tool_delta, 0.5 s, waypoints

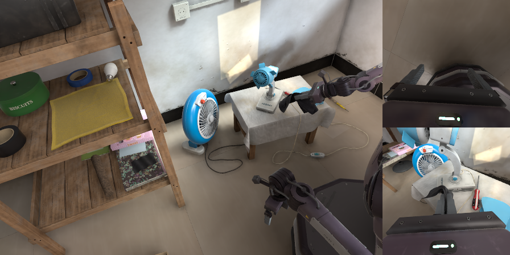R 411 869 989, -73 53 44, 52 0 85, 4. L 201 976 467, 0 100 0, 65 0 76, 110. Base. Camera 1285, -9 71 69, 99 13 0

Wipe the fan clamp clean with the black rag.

R500468586500496500497 L500500500 B500500500
